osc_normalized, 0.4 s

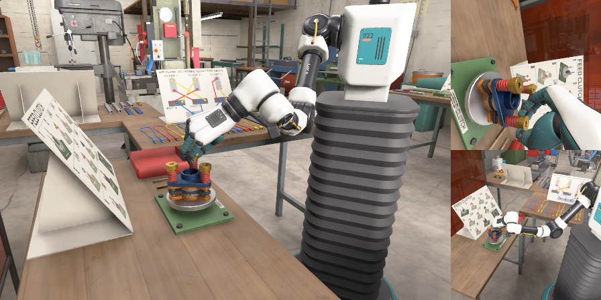R 561 -380 124, -22 -58 -78, 94 -35 0, 18, tips 14 30 123, 24 61 124, 8 64 125, -10 43 56, -22 42 51. Base. Camera 1155 -40 373, -87 -37 -33, -40 92 1

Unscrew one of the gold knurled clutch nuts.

[0.000, 0.000, 0.000, 0.000, 0.000, 0.000, 0.79, -0.012, -0.229, 0.103, 0.025, 0.112, 0.045, 0.020, 0.130, 0.063, 0.000, 0.000, 0.000, 0.000, 0.000, 0.000, 0.000, 0.000, 0.000]
